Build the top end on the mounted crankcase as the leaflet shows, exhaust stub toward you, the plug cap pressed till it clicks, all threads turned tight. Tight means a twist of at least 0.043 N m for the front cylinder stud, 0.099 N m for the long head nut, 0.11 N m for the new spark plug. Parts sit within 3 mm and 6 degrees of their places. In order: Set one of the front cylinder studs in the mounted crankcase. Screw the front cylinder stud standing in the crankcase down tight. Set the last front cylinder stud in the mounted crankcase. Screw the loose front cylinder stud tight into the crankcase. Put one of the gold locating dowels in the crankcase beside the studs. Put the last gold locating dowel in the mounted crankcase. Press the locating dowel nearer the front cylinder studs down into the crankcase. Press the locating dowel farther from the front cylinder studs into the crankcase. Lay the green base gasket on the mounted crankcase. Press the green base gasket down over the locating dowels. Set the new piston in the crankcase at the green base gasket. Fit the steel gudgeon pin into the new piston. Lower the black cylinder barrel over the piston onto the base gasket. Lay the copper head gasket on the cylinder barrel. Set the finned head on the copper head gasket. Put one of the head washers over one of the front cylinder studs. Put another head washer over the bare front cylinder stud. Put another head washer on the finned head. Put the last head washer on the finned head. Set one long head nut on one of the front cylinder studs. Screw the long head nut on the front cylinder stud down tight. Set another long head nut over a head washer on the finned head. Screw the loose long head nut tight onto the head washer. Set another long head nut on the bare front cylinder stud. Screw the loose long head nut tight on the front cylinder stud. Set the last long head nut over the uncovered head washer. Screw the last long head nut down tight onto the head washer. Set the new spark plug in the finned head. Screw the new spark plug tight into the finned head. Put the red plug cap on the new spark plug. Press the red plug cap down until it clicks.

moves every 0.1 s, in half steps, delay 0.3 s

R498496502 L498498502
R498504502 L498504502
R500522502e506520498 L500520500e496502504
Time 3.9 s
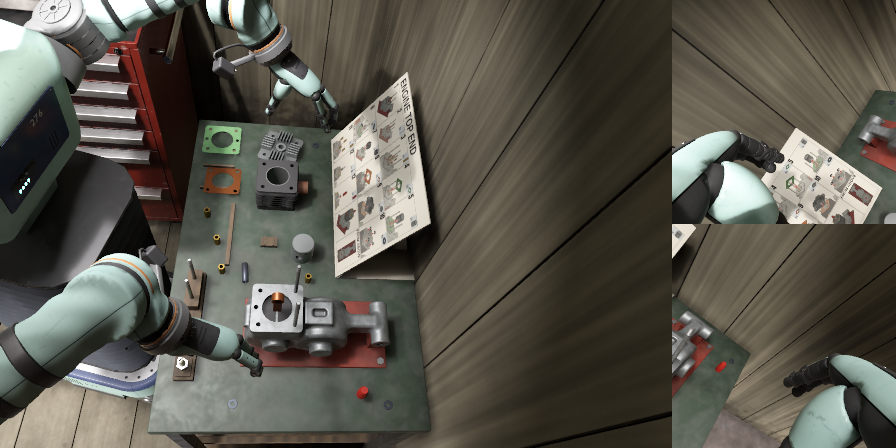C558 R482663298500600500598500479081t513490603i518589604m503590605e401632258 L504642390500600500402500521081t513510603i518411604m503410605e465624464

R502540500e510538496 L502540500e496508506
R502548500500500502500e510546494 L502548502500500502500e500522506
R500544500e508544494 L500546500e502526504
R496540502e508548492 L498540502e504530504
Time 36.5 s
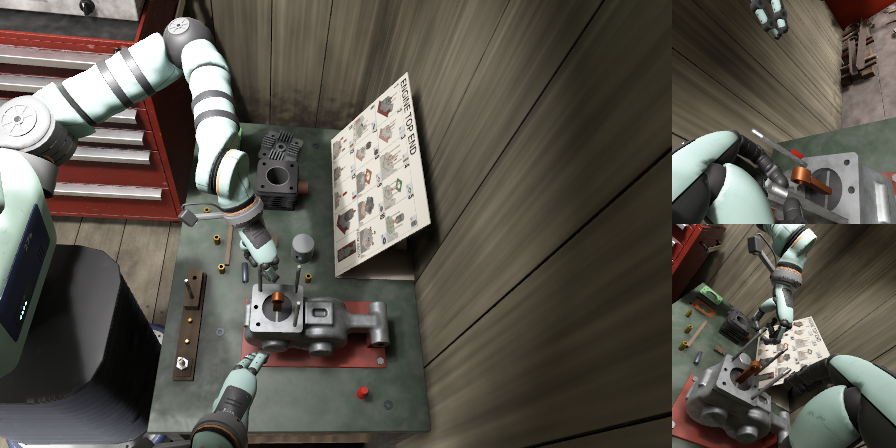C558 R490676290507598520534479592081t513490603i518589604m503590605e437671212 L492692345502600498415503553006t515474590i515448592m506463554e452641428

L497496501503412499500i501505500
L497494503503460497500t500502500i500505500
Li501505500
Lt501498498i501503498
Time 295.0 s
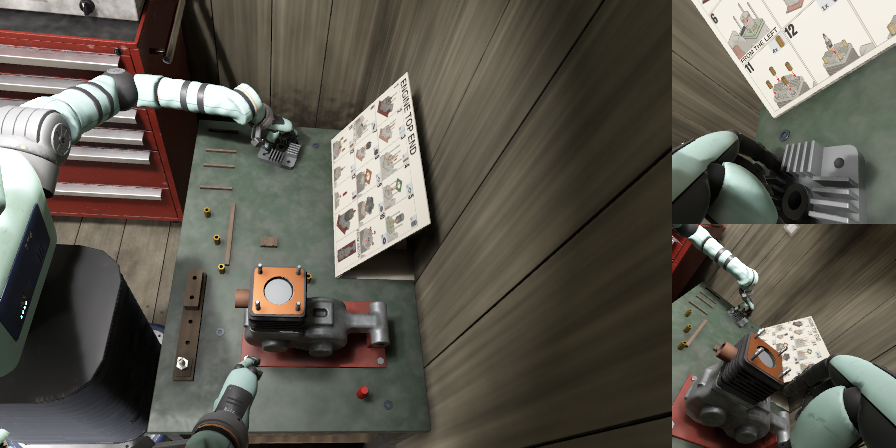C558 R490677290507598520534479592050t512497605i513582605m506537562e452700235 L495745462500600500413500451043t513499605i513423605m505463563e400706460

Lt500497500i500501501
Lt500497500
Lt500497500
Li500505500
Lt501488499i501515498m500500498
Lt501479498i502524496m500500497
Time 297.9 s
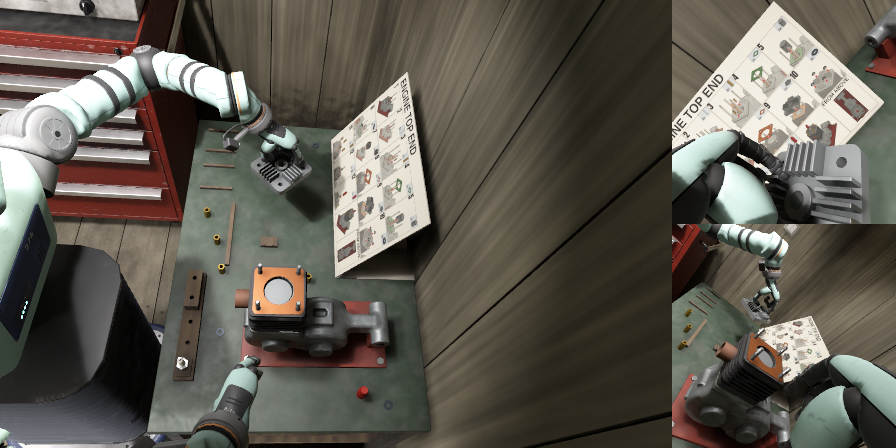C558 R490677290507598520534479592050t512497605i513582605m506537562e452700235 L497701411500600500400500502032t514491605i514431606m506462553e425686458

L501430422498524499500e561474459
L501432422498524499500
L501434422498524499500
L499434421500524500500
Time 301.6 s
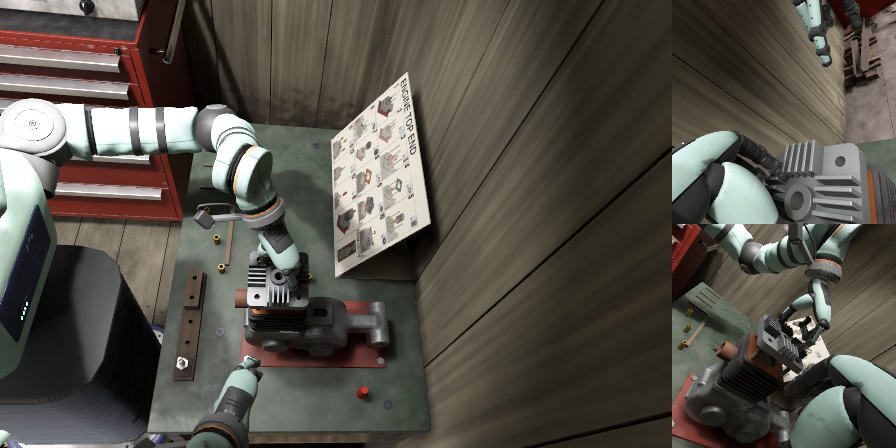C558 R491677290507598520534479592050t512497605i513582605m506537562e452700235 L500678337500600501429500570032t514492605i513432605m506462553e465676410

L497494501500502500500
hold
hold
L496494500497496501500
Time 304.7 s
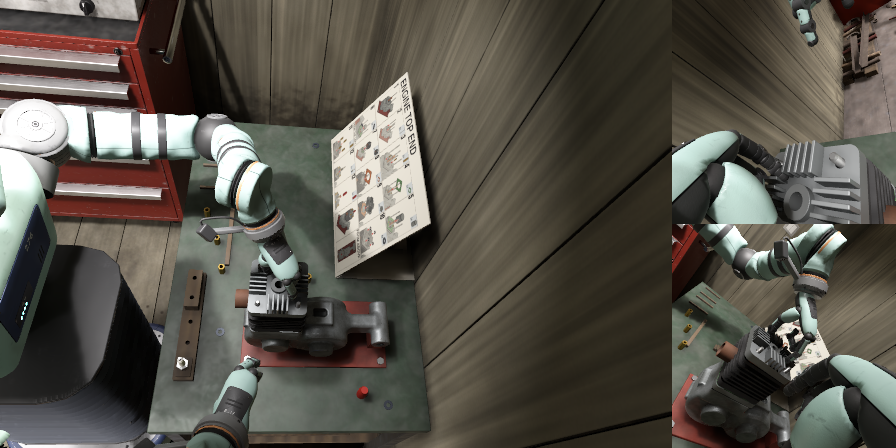C558 R490677290507598520534479592050t512497605i513582605m506537562e452700235 L500687336500600501428499570032t512491605i513432605m506462553e464683411

hold
L497496501
Lt501480497i501519497
Lt500493500i500506500
Lt500501500i500499500
Lt500501500i500499500
Lt500501500i500498500
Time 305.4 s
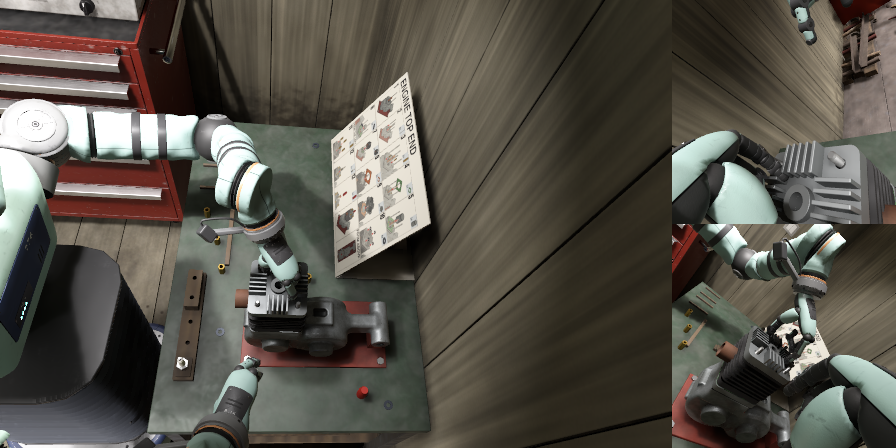C558 R490677290507598520534479592050t512497605i513582605m506537562e452700235 L500687336500600501428499570034t512493605i512430605m506462553e464683411

Lt500502500i500498500
Lt500505500i500495500m500500501
Lt500506500i500494500m500501505
Lt500503500i500496500m500502506
Lm500501506
L497492503t500499500m500500505
L497478503m500500504
L497462501
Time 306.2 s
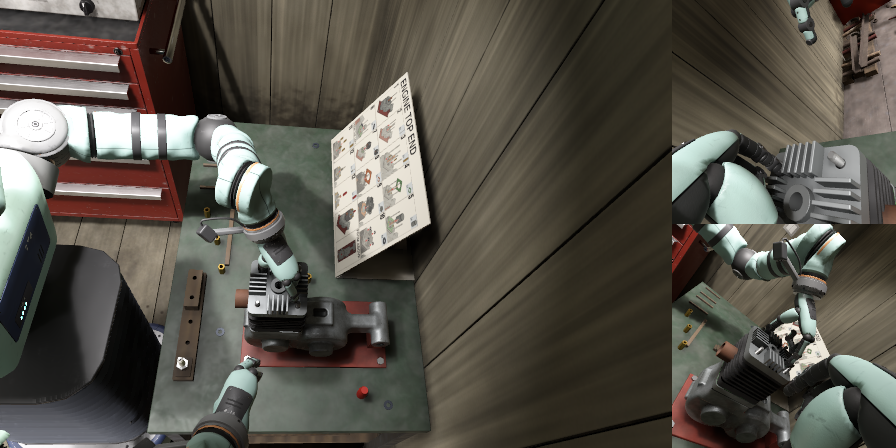C558 R490677290507598520534479592050t512497605i513582605m506537562e452700235 L500687336500600501428499570042t512498605i512424605m506464557e464682410

L499456502
L497458501
L497474501
hold
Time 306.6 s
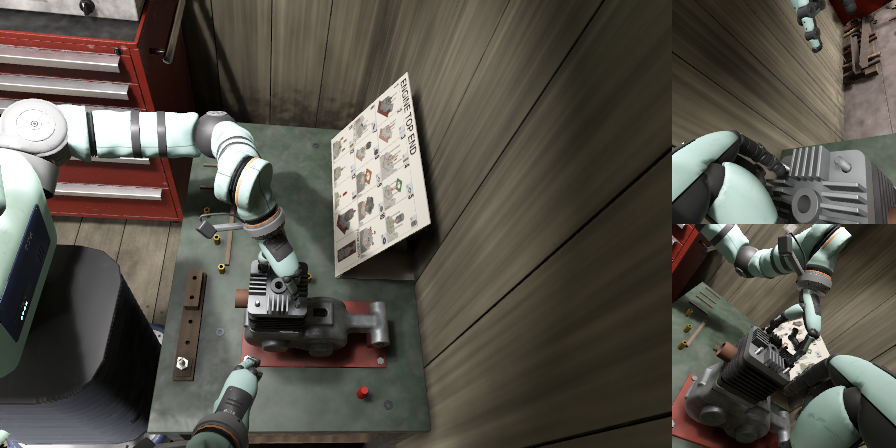C558 R490677290507598520534479592050t512497605i513582605m506537562e452700235 L500682336500600501428499570041t513498605i512424605m505464562e465677410

L497496503
hold
L497496501
hold
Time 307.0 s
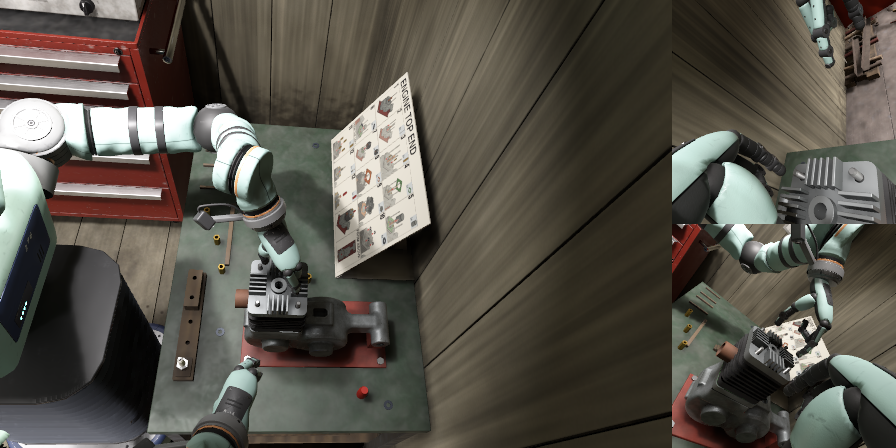C558 R490677290507598520534479592050t512497605i513582605m506537562e452700235 L501678336500600501428499570041t513498605i512424605m505464562e465675410

hold
hold
hold
Rt500498500i500502500
Rt500495499i500505499
Rt500493499i500506499
Ri500505499
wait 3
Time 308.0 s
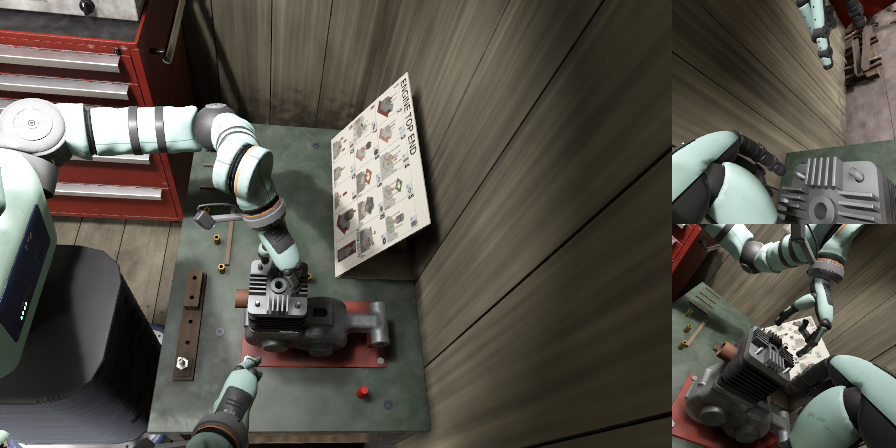C558 R490677290507598520534479592060t512490603i513589604m506537562e452700235 L500678336500600501428499570041t513498605i512424605m505464562e465675410

hold
R493524506497506501500t500508500i500495501 L490496528496506498500
R492552509497514503500t500512496i500490498 L482496557493514497500e483534549
R487576514497522503500t500515490i500489495e469570517 L475496583490520493500e471544566
R487592516494526504500t500513487i500488488e457582525 L470496600490522493500e460546578
R485600515493528506500t500511490i500489489e450584531 L468494608488524493500e450546581
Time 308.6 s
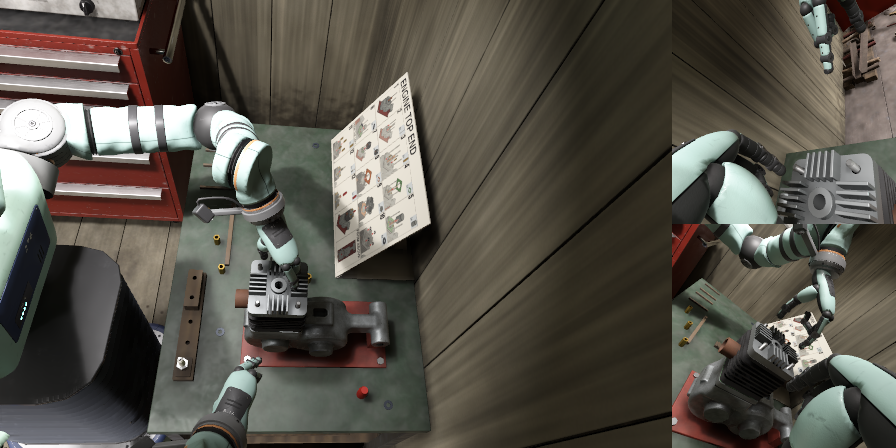C558 R490683290507598518539480590051t512497604i513583605m506537562e449705235 L499677342501600499432502573041t513498605i512424605m505464562e463678416

R485602515493528506500t501511495i501490492e445584537 L467494608488526493500e446544575
R485602515494528504500t501509498i501490497e439582545 L467494606490524493500e445540568
R486602513494528504500t500501499i500499498e433578554 L472496601492524494500e445532557
R486602513491528505500t500503499i500496499m500500498e425572563 L476496581493520495500e456524542
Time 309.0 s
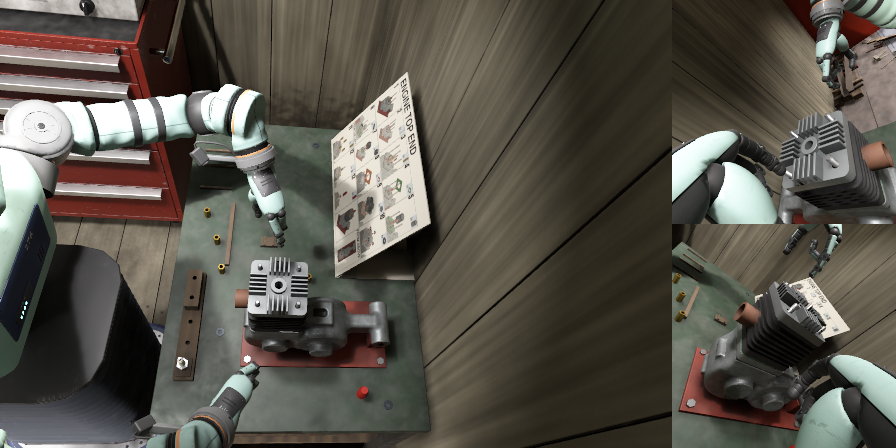C558 R487705293507599513558486580028t513512591i513568593m506537562e438723241 L493677364506599489447513584041t512498605i512424605m505464562e452688433

R486602513491528505500i500497500m499500500e420564568 L482496557494514498500
R486600513494528504500m500500501e418554565 L489496530496508498500
R488596512494528504500m500500501e425538537
R491576507494522504500i500498499e445518502 L498496499
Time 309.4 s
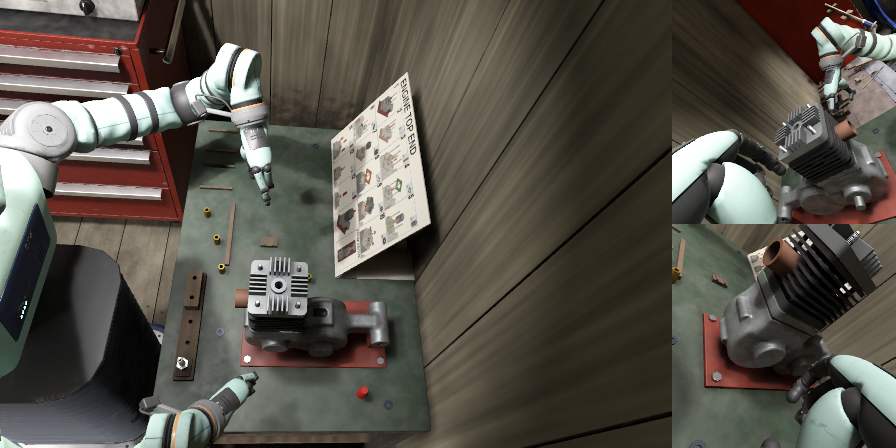C558 R484728296505600507574492567020t513517590i514563591m505537561e421739255 L488676382508598481460521589041t512498605i512424605m505464562e442693443

R492554503495516502500i500499500e463508495
R495528502i500498499
Ri500500501 L498498499
Ri500501500
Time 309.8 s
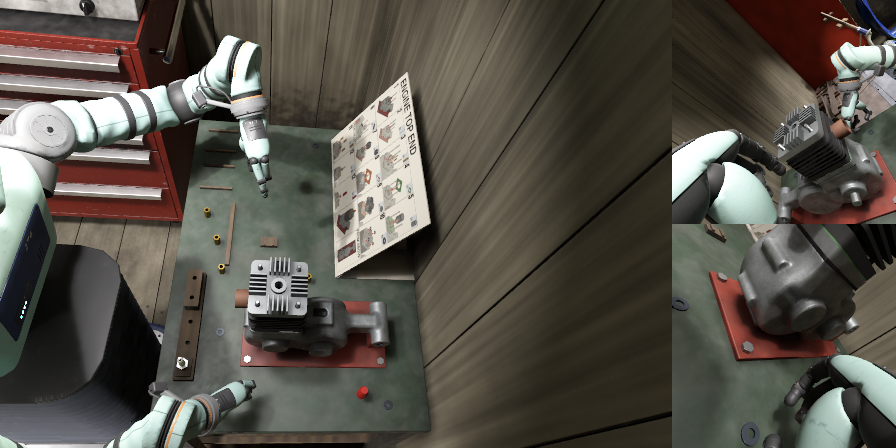C558 R482746298503600502585497553018t513518590i514560591m505537562e408745259 L487676383509598481461521590041t512498605i512424605m505464562e442694443

hold
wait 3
R499496497 L499498497
L500498496
hold
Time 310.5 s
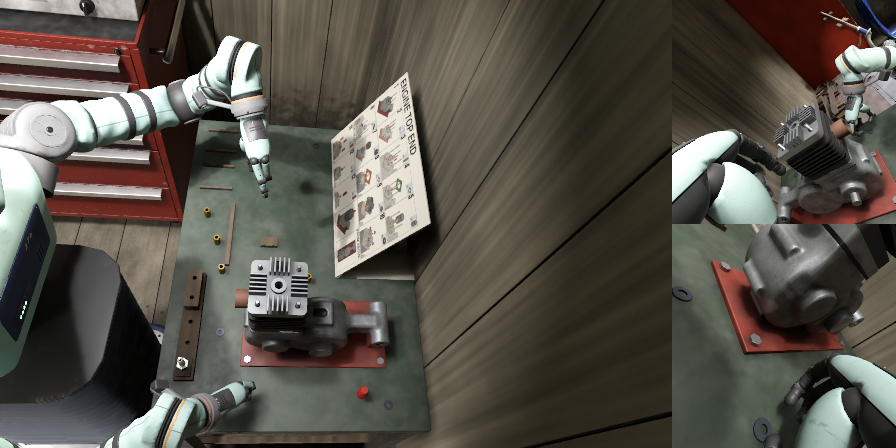C558 R482747299503600502585497553018t513518590i514561591m505537562e407745259 L487676383508598481461521590041t512498605i512424605m505464562e442694443

hold
L496496498
R498500499
R501510498
R501522498
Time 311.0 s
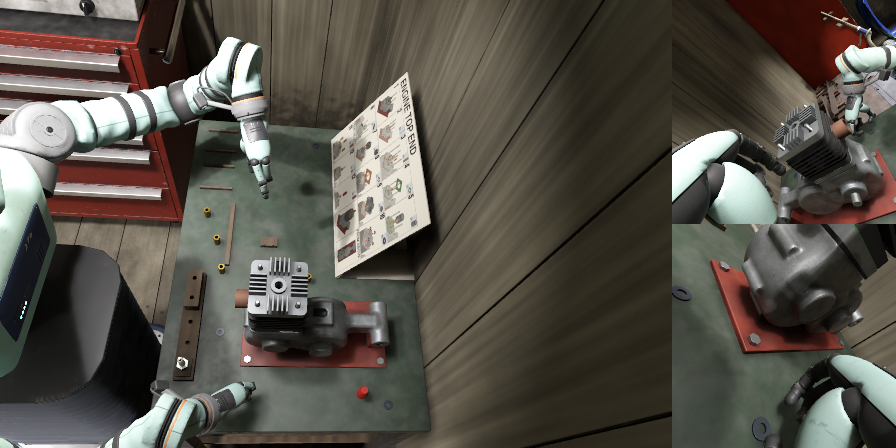C558 R482747298503600502585497553018t513518590i514561591m505537562e408745258 L488677382508598481461521590041t512498605i512424605m505464562e442694443

R499522497
R498516499
R498508499
hold
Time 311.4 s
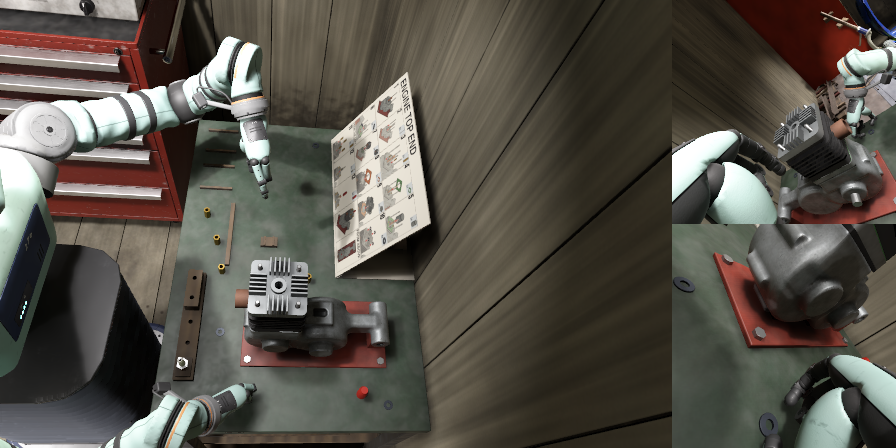C558 R482751298503600502585497553018t513518590i514561591m505537562e405745258 L488677382508598481461521590041t512498605i512424605m505464562e442694443

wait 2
R498498499
Rt501502500i500497500
Rt501504500i500495500
hold
Rt501504500i501495500
Ri500495500
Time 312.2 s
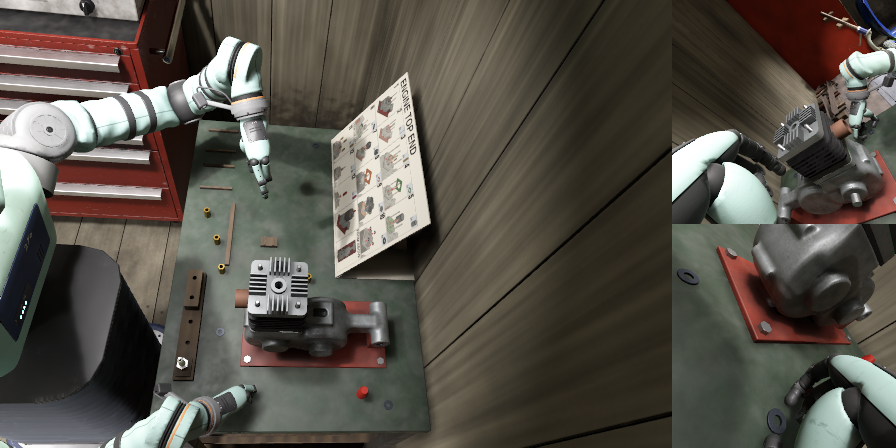C558 R482753298503600502585497553017t514519590i514559591m505537562e405745258 L488676382508598481461521590041t512498605i512424605m505464562e442694443

R498500499
Rt500502500i500495500
Rt500503500i500495500
hold
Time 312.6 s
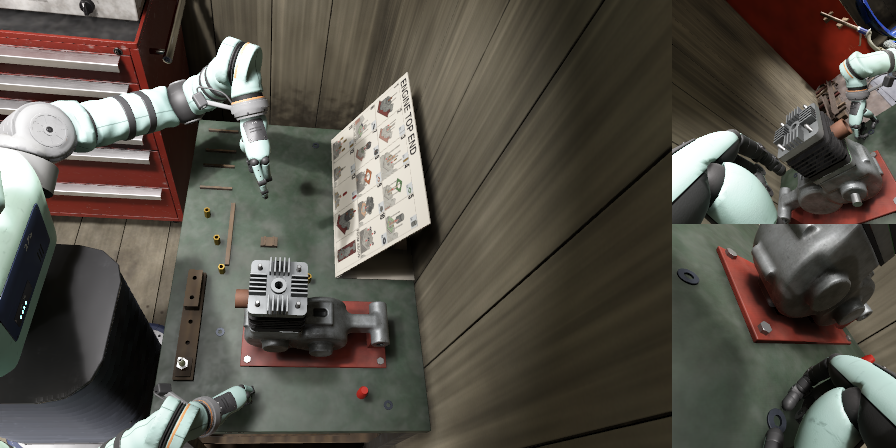C558 R482753298503600502585497553010t515523590i515553591m505537562e404745258 L488676382508598481461521590041t512498605i512424605m505464562e442694443

Rt500499500i500499500
Rt500502499i500497498m500500499
R499498497t500503499m500500497
Rt501504499i501496499
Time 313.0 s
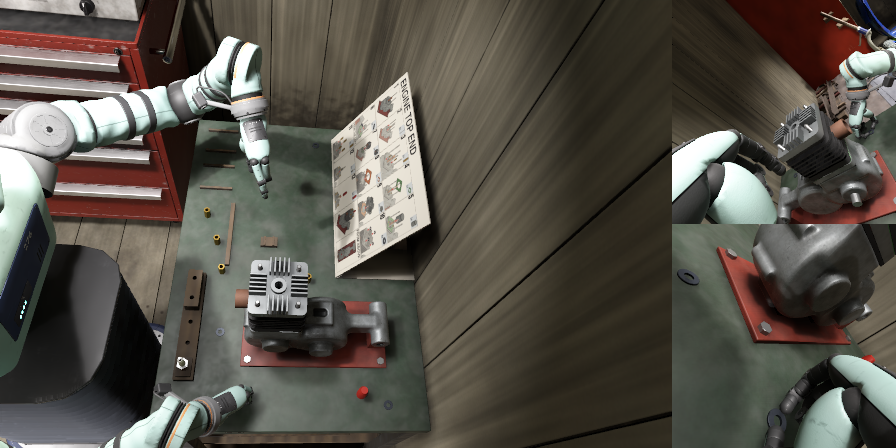C558 R482752298503600502585497553007t514524590i515551592m505537562e405745258 L487676382508598481461521590041t512498605i512424605m505464562e442694443

Rm500500497
Rt501504498i501495498m500500497
R498500499t500505498
hold
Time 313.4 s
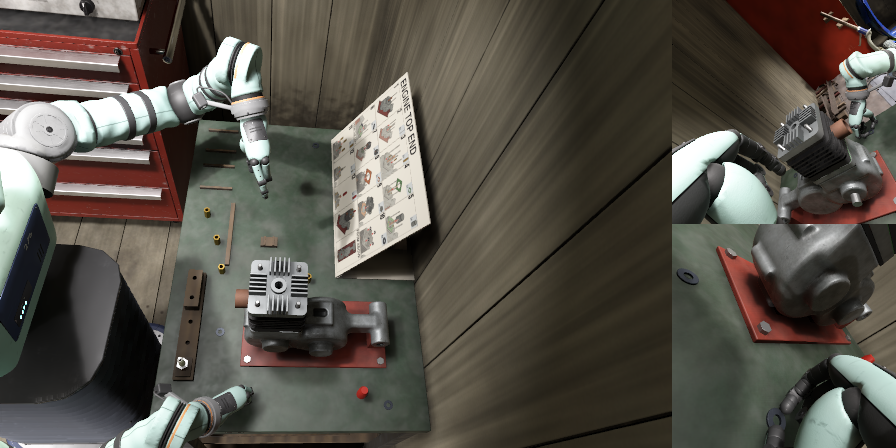C558 R482752298503600502585497553006t515525590i515550591m505537560e405745258 L488676382508598481461521590041t512498605i512424605m505464562e442694443

R498492499500502500500m500500497
R501470503500508500500
R501442507500518500500
R503414514500530500500m500500498e559488519
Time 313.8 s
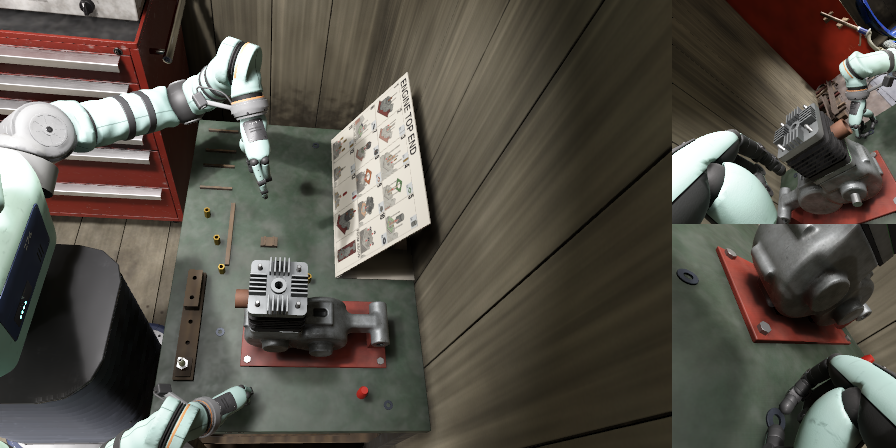C558 R482752298503600501585497552006t514525591i515550591m505537557e405745258 L487677382508598481461521590041t512498605i512424605m505464562e442694443

R504396521500542500500e587476516
R506390522500548500500e600468537
R507392525500546500500e600460556
R508414523502534496500m500501499e605438484
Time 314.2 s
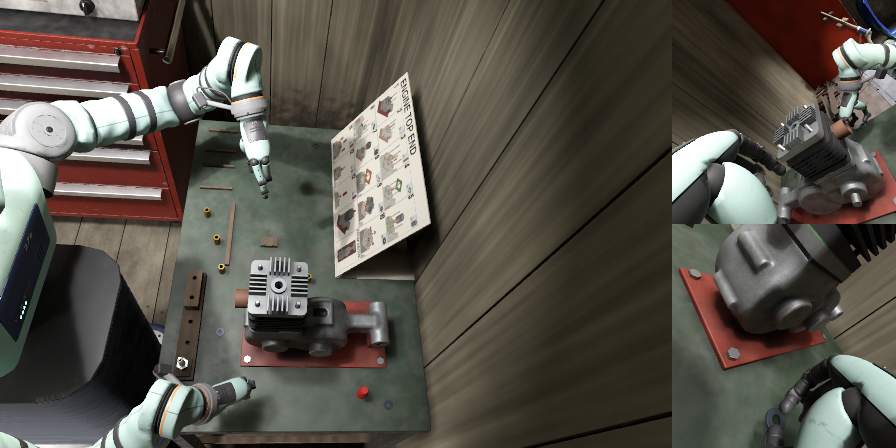C558 R483735301503600501594497533006t514525591i515550591m505537554e417743262 L487676382508598481461521590041t512498605i512424605m505464562e442694443

R503442512501524498500e622384370
R498460499499522502500e611360360
R498462495500520504500e580366415
R498458504501518503500e562378453
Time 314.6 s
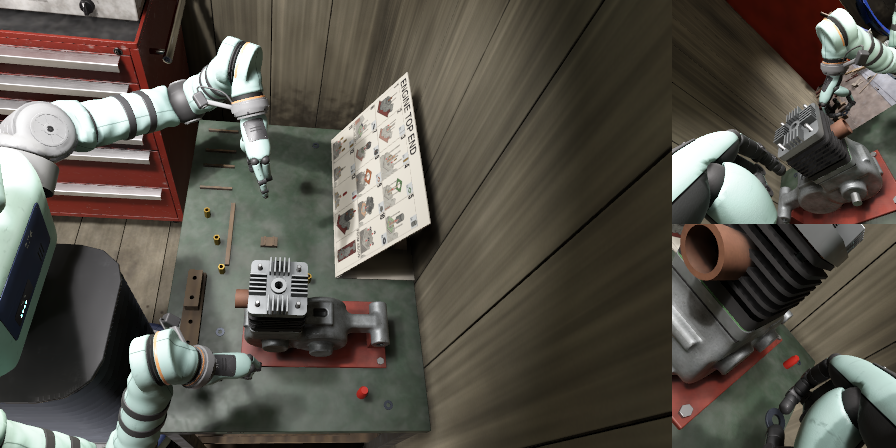C558 R485717307505600500600495507007t514525591i515550591m505537553e441727255 L488677383508598480461521590041t512498605i512424605m505464562e442694443

R499442513501526503500e566340470
R503414519501538503500e568280490
R506394520501546503500e544256515
R506388520502550501500e510274542
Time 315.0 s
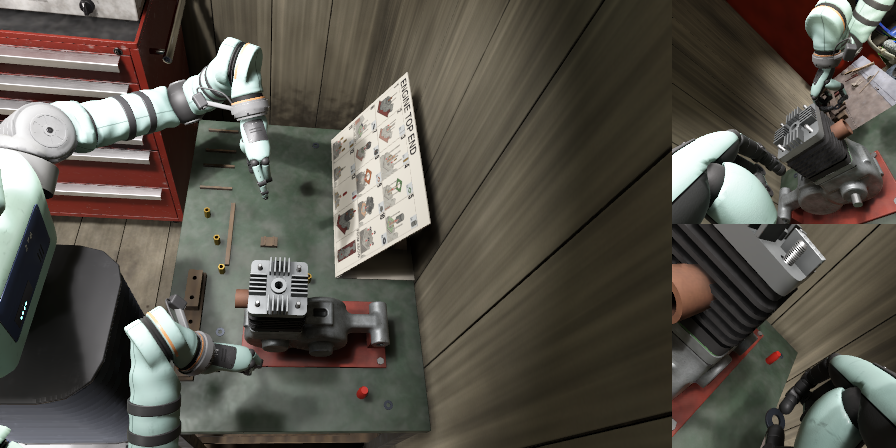C558 R485708307504600499599496490007t514525591i515550591m505538553e458694242 L488676382508598481461521590041t512498605i512424605m505464562e442694443

R510402537502554501500e491306570
R517428566502556501500e478328612
R522462575501548498500e475374624
R521498562501532498500e480430602
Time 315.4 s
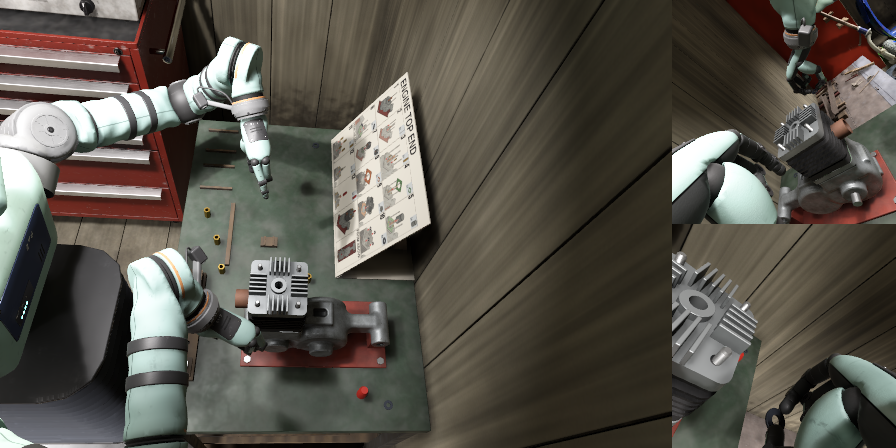C558 R488687313502600498589497454007t514525591i515550591m505538553e463644251 L488676382508598481461521590041t512498605i512424605m505464562e442694443

R513514536501518498500e490472563
R503510512e498494525
Re503504503
hold
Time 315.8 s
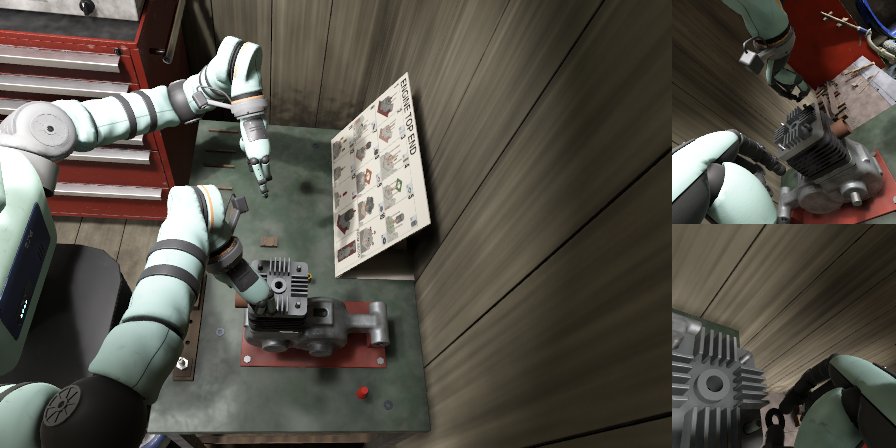C558 R492685327502600497573496431007t514525591i515550591m505538553e458625273 L488677383508598480461521590041t512498605i512424605m505464562e442694443

hold
hold
hold
hold
